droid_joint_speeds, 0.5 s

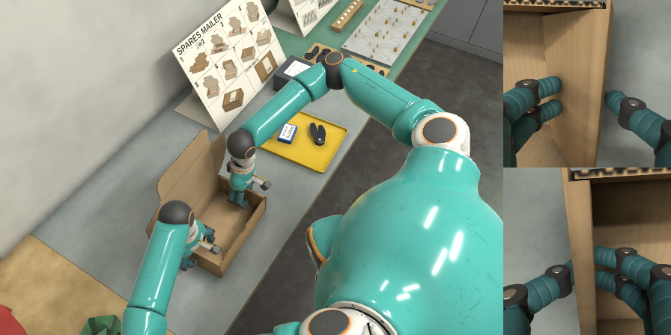R joints 86 47 -85 101 81 -75 -19, 442 -112 821, 0 -2 -100, -4 100 -2, 3, tips 0 -9 143, 12 11 143, -12 11 143. L joints 69 50 -59 107 77 -82 -20, 435 106 852, 1 -18 -98, -4 98 -18, 38, tips 0 25 146, 12 -30 147, -12 -30 146. Torso joints 469. Base. Camera 35 472 1881, 33 -51 -79, -84 -54 -1

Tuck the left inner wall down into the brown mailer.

[0.00, 0.00, 0.00, 0.00, 0.00, 0.00, 0.00, 1.00, 0.000, 0.000, 0.000, 0.000, 0.000, 0.000, 0.000, 0.000, 0.000, 0.24, -0.29, -0.33, -0.22, -0.15, -0.36, 0.19, 0.77, 0.000, -0.018, 0.000, 0.000, -0.002, -0.001, 0.000, 0.000, 0.000, 0.000, 0.000, 0.000, 0.000]
